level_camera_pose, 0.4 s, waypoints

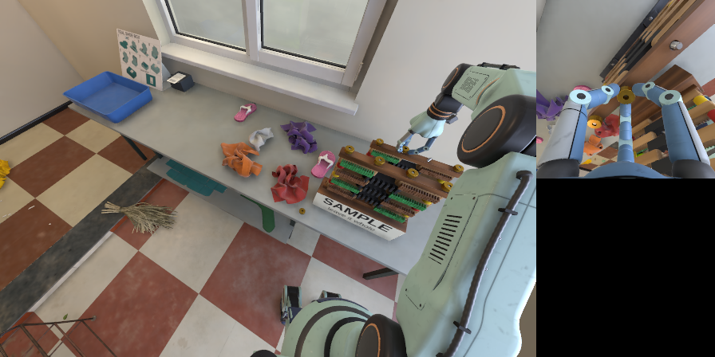R 517 519 475, 0 100 0, -29 0 -96, 23, tips 0 -18 147, 17 10 147, -18 10 147. Base. Camera 774, 0 84 55, 100 0 0
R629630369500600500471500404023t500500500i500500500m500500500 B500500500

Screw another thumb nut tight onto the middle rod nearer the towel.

R629630369500600500471500404037t500491499i506503499m493504499
